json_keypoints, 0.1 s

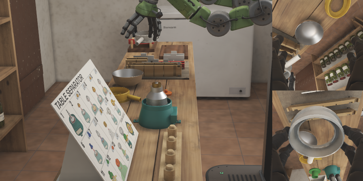R 524 -84 216, -4 13 -99, -99 11 5, 95, tips 19 -58 148, 18 53 147, -18 54 147, -18 -58 146. L 541 118 249, 34 -6 -94, 73 65 22, 126, tips 18 74 147, 18 -74 146, -18 -74 146, -18 74 146. Base. Camera 382 1898 594, 10 -94 -32, -100 -9 -3
{"right": {"points": [528.5, -99.9, 334.8, 581.0, -90.4, 212.9, 466.8, -78.1, 218.9], "thumb": [18.7, -57.9, 147.7], "index": [18.4, 53.0, 146.9], "middle": [-18.4, 53.9, 146.9], "ring": [-18.4, -57.7, 146.3]}, "left": {"points": [501.2, 125.2, 361.6, 594.6, 165.7, 264.8, 488.2, 71.0, 232.7], "thumb": [18.1, 74.0, 146.8], "index": [18.4, -74.1, 146.3], "middle": [-18.4, -73.9, 146.3], "ring": [-18.4, 74.0, 146.3]}, "base": [0.0, 0.0, 0.000]}

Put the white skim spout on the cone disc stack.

{"right": {"points": [524.7, -81.7, 337.1, 570.2, -61.0, 217.0, 470.3, -67.0, 219.9], "thumb": [18.4, -47.3, 148.8], "index": [18.4, 32.5, 146.6], "middle": [-18.4, 32.0, 146.8], "ring": [-18.4, -31.6, 146.3]}, "left": {"points": [500.9, 125.0, 361.8, 594.4, 165.6, 265.0, 488.0, 70.9, 232.8], "thumb": [18.2, 73.5, 146.9], "index": [18.4, -73.6, 146.2], "middle": [-18.4, -73.5, 146.2], "ring": [-18.4, 73.6, 146.3]}, "base": [0.2, 0.1, 0.000]}
